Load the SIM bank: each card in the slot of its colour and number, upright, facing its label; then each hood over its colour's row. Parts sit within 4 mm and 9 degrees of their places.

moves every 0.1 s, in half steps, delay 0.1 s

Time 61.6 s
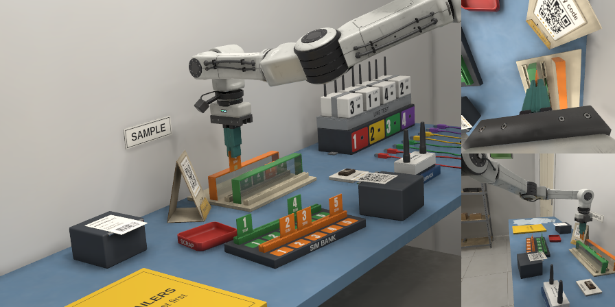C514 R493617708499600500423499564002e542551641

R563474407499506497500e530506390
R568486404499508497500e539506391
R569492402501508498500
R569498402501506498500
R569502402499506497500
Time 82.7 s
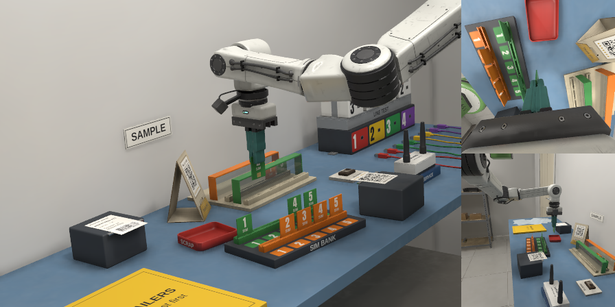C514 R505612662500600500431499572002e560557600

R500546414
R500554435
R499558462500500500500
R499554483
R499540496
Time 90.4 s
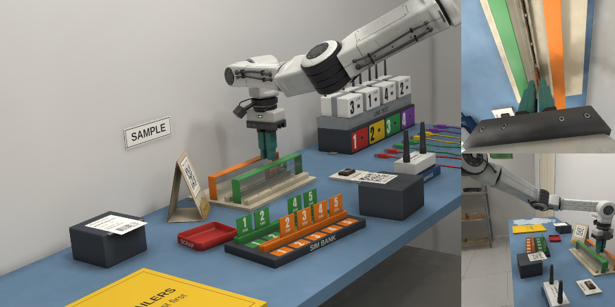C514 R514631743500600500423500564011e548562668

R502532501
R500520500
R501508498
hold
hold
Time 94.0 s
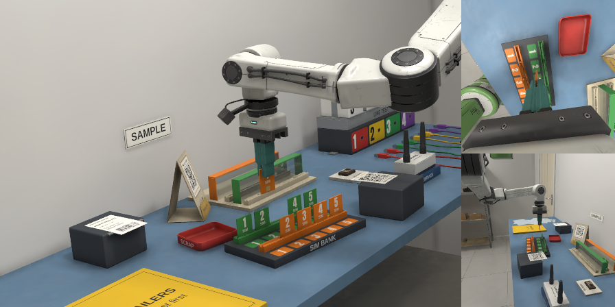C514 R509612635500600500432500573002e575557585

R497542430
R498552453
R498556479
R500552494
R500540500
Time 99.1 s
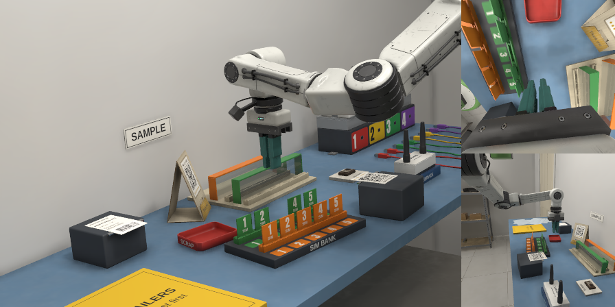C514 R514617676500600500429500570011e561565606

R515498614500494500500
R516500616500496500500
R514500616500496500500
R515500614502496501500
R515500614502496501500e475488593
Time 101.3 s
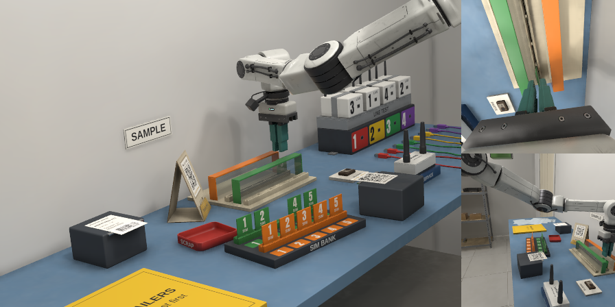C514 R522629753500600500423500564011e550563675

R502522501
R500530500
R500536500
R502530501
R501518498
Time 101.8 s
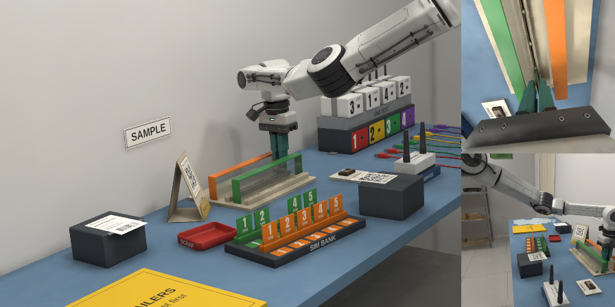C514 R522636753500600500423500564011e552565677

R499508497
hold
hold
R500498500500500500489
hold
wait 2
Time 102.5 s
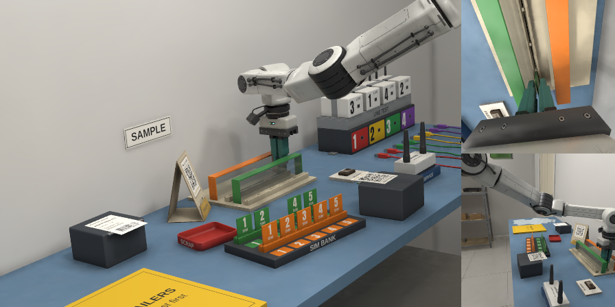C514 R522638753500600500423500564011e552566677

hold
hold
R500498500
R500488500
R500472500e489486494
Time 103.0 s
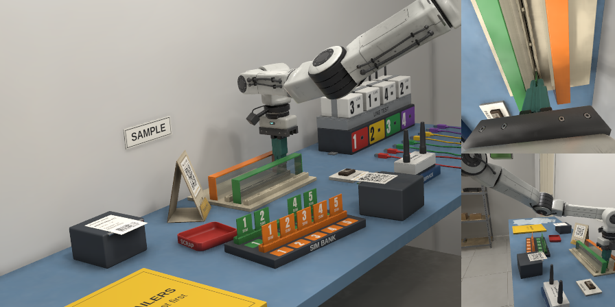C514 R522638753500600500423500564002e552566677

R500450500e484478491
R499432496e482474484
R500420479
R496420459
R494430431
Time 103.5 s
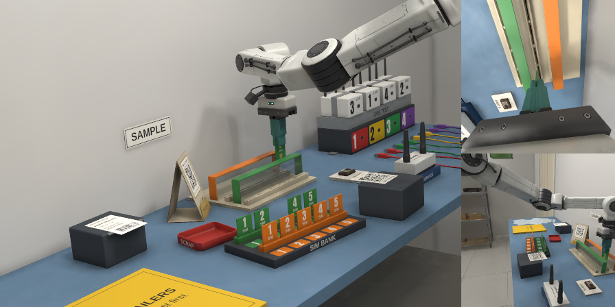C514 R522622750500600500423500564002e548561673

R492444412500502500500
R491460395498504499500
R491474388498506499500e497504396
R490486384e504506394
R490494384501506498500e512508395
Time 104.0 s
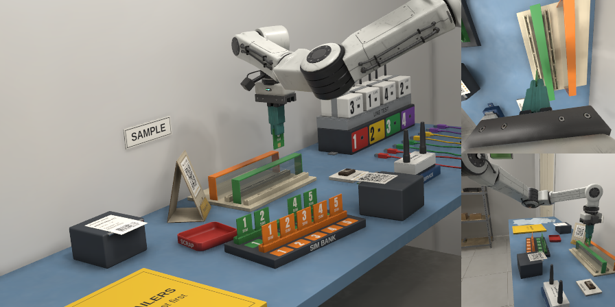C514 R520610725499600500425499566002e545561650

R490500384499506497500
R490500384498506499500
R490500384498506499500
R489500383500506500500
R489502383500506500500
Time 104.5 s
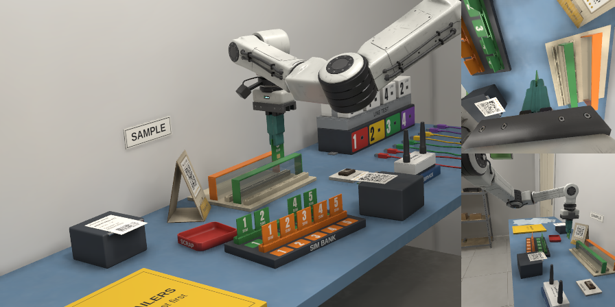C514 R518610695500600500429500570002e552563623

R490502384500506500500
R490506386
R490512386498504499500e547494425
R490522392e548496433
R493530403e548502446
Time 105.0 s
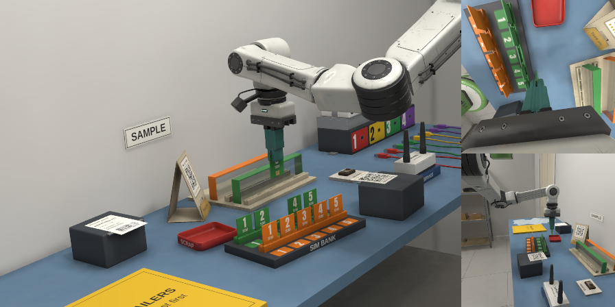C514 R515612665500600500432500573002e564563601

R494542427
R497550451
R497556476500500500500
R500554492
R500542500
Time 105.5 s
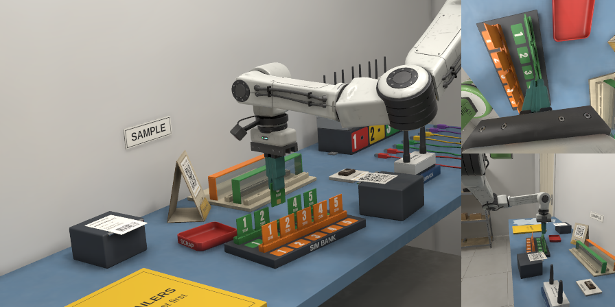C514 R514624651500600500432500573002e574567593

R500526500
R500512500
hold
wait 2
R499502502
R499506502
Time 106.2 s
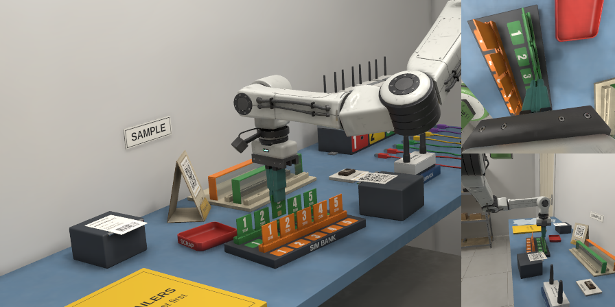C514 R515630651500600500432500573002e575569594

R499510502
R500510500
R500512500
R500512500
R500512500
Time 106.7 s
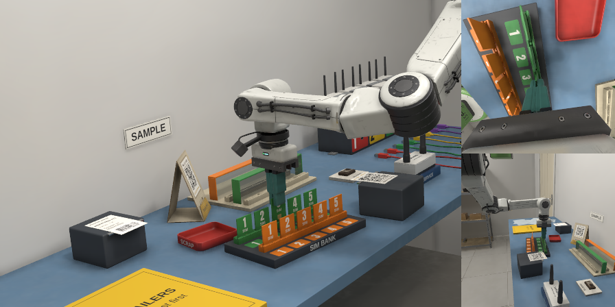C514 R514632651500600500432500573002e575571595

R499514502
R499514502
R501514503
R501512503
R501508503
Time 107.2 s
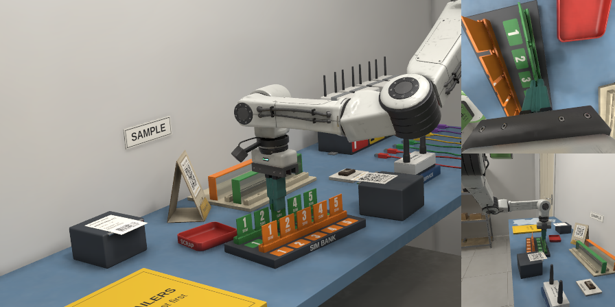C514 R514635651500600499432500573002e576571595

hold
hold
R500500500500500500500
hold
hold
hold
R500500500500500500516
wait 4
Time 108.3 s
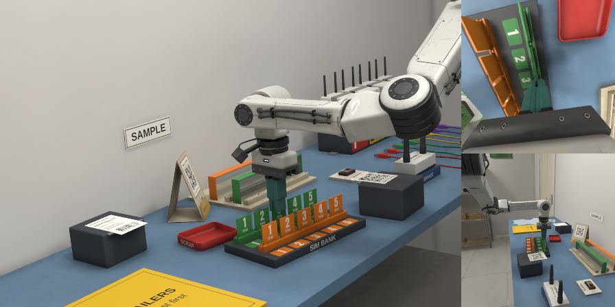C514 R514635651500600499432501573008e576572596

hold
R500498500
R499492502
R501482503
R501464504
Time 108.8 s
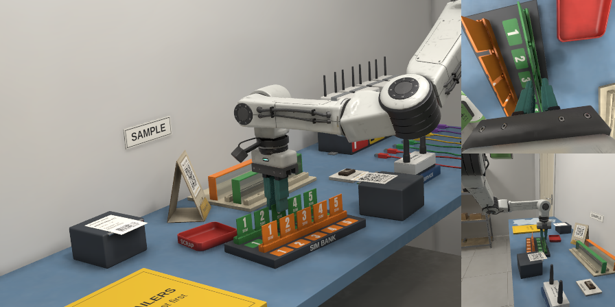C514 R514634651500600500432501573018e575571596

R499448510502500501522
R497442530
R495444551
R491454577498498499500
R489466595500494500500
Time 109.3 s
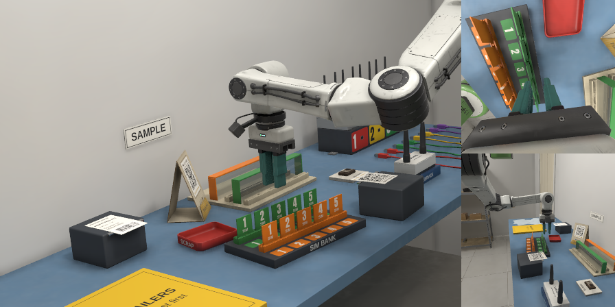C514 R513621659500600500432500573030e571567597

R487478607500494500500
R487488609500492500500
R487494609500492500500
R489498610500492500500e454490586
R488502612500492500500e460488588
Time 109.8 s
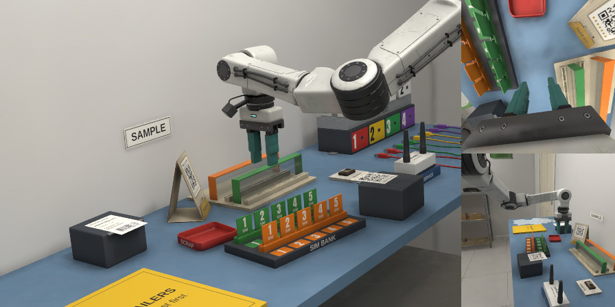C514 R509617686500600500427501569040e556565616

R486506611502492501500e464488594
R486512605501494503500
R488516597499496502500
R491524581
R492530560
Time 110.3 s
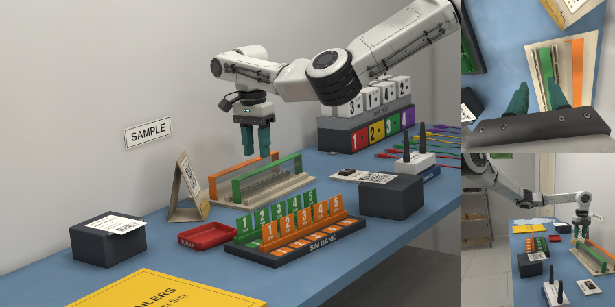C514 R506620714500600499424501564040e547562640

R496530534
R498524514
R499512504502500501500
R500504500
hold
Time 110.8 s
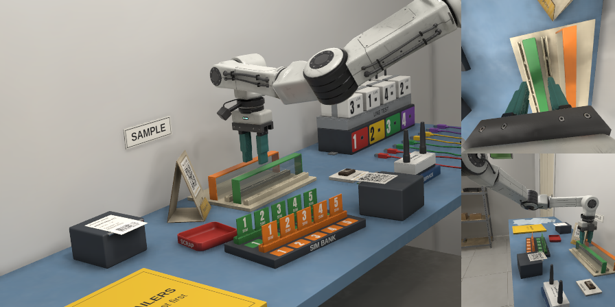C514 R505626720500600500423500564040e547563649

hold
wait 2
R505504506
R509512511
R517524518500498500500
R521534521
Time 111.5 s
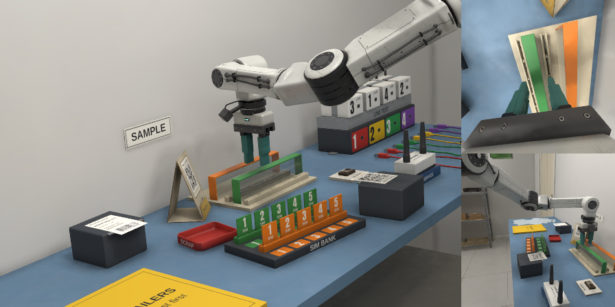C514 R506628722500600500423500564040e547564650

R519538521
R512534514
R506526506
R503518503
R502508501
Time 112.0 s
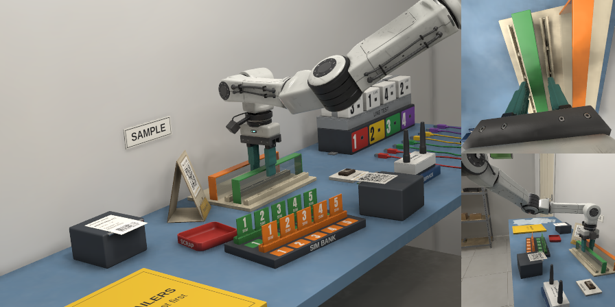C514 R509636725500600500423500564040e550568654

hold
hold
R500498500500500500477
hold
hold
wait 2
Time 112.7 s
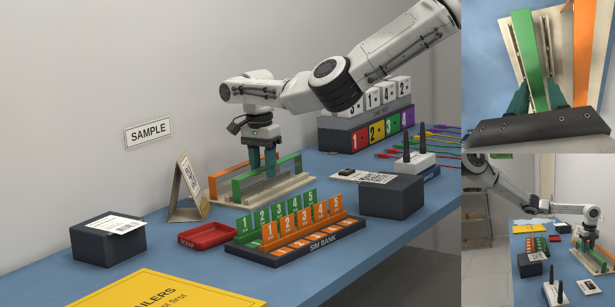C514 R509637725500600500423500564033e550569654

hold
R500498500
R500488500
R501472498500500500504
R499446496
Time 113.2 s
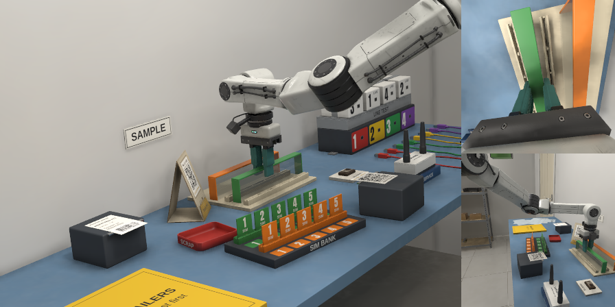C514 R509636725500600500423500564024e550568654

R499428489e482470478
R501418471
R501418450500502500500
R501428425500504500500
R499444403500506500500
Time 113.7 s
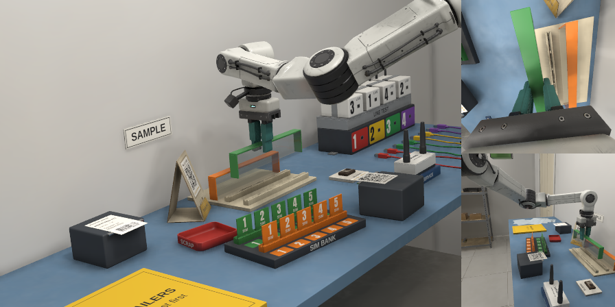C514 R510617718499600500424499564024e547563645

R499462389501506498500
R501476383499508497500
R502488381499508497500e531498403
R502494381500508500500
R500498380500508500500
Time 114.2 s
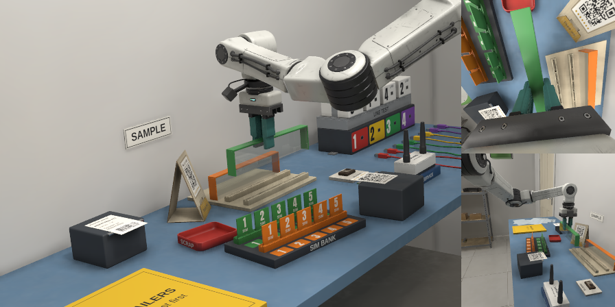C514 R510609689500600500428500569024e552562621

R500502380500506500500
R500508380499506497500
R501512385
R500520399500502500500
R501528416500502500500
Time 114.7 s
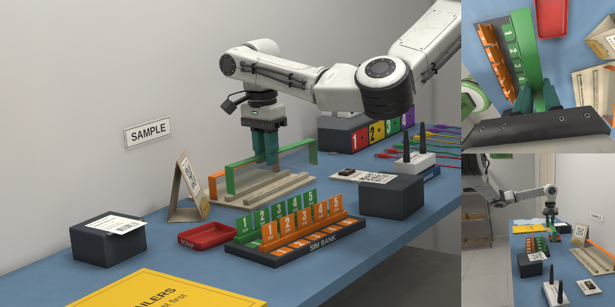C514 R510611658500600500431500573024e565563599

R501538444
R500548466e523512486
R500556485
R501554496
R500544500
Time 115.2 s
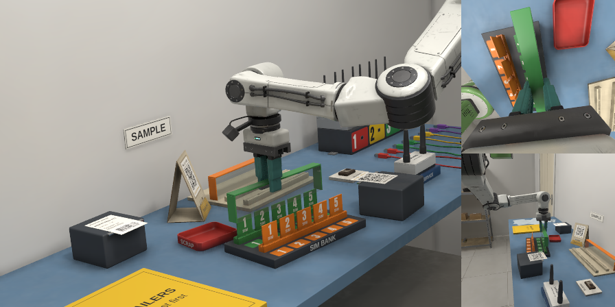C514 R511624647500600500432500574024e573566593

R500526500
R500512500
hold
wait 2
R500500500
R500504500
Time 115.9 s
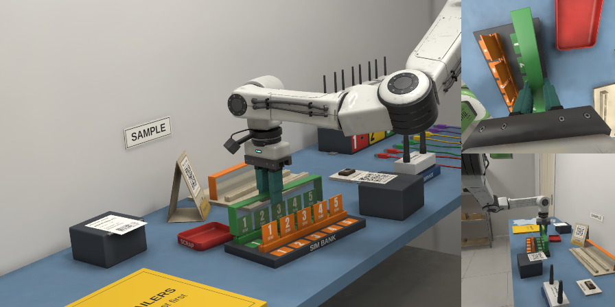C514 R511629647500600500432500573024e574569595

R502510501
R501510503
R500510500
R500508500
R500510500
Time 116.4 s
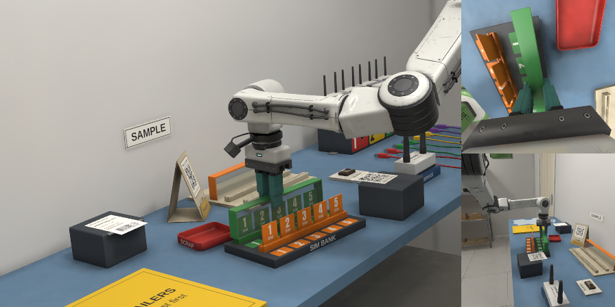C514 R511631647500600500432500573024e575570595

R500510500
R500510500
R500508500
R500506500
hold
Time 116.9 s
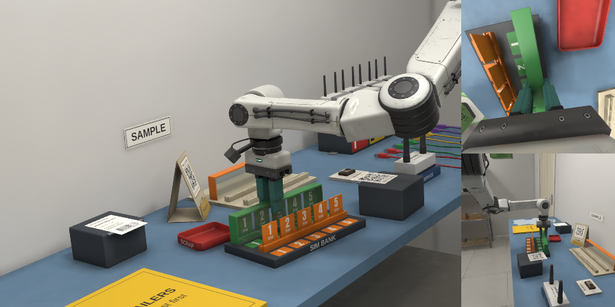C514 R511634647500600500432500574024e575571596

hold
R502502501500500500516
hold
hold
hold
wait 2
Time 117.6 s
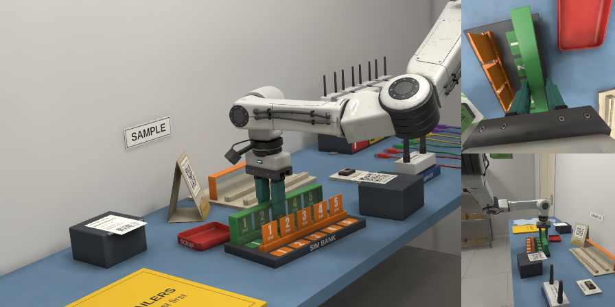C514 R511635647500600500432500574037e575571596

R500492500
R500482500
R499466502
R498450508
R494444525
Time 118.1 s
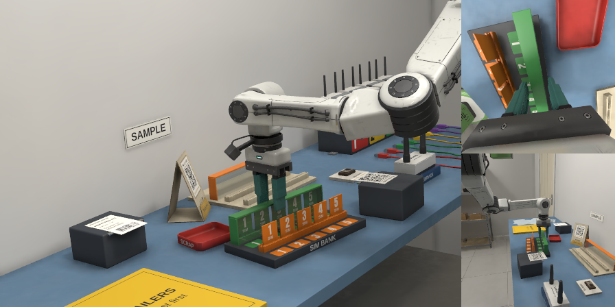C514 R511631648500600500432500573040e575570595

R489446549
R482456576500498500500
R478466596500496500500
R477478606500494500500e438484571
R474486609500494500500e440482578
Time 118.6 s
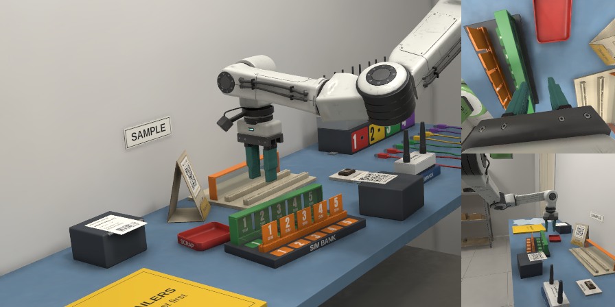C514 R507619662500600500431500573040e564565603

R473492611500494500500
R475496612500494500500
R475500612501492503500
R473500611501492503500
R473502611499494502500
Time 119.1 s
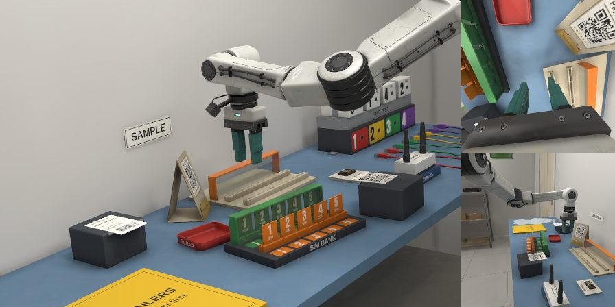C514 R500617691501600500427501568040e550562626

R473504611500494500500
R475510607502494501500
R476516604
R478522590499498502500
R484528572
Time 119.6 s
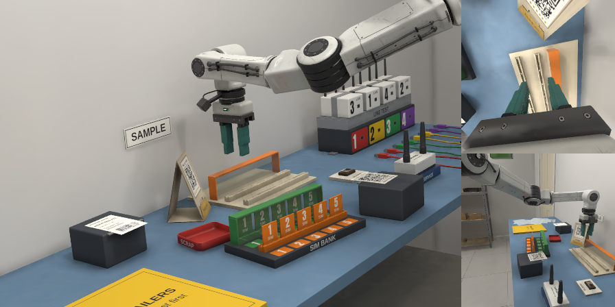C514 R493619720501600500423501564040e544557655

R487530546
R493526523
R496518507
hold
hold
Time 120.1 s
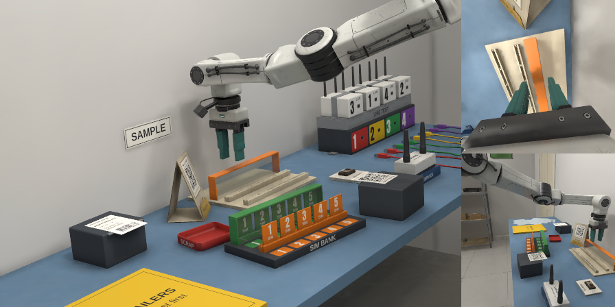C514 R490626731500600499423501564040e545555671

hold
hold
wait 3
R503506503
R510514509
R517526518
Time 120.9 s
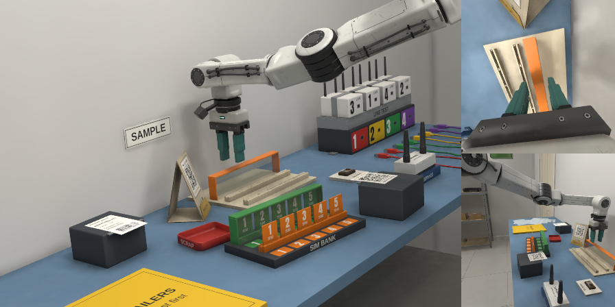C514 R490627731500600500423500564040e545555671

R520534523
R519536521
R510534514
R506526506
R503518503
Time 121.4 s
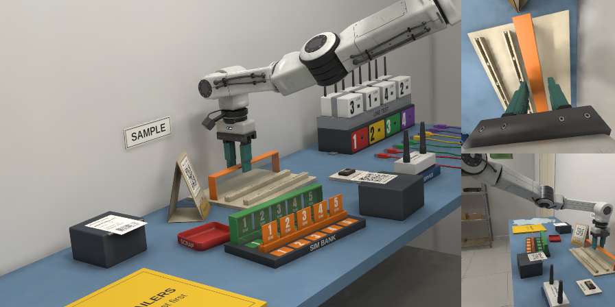C514 R494636736500600499423500564040e548558675

R502508501
hold
hold
R500498500502498501477
hold
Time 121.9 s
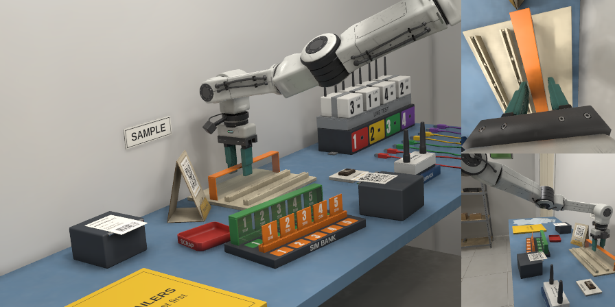C514 R494637736500600500423500564040e548559676

R500500500500500500500
hold
hold
hold
R500496500
R500486500
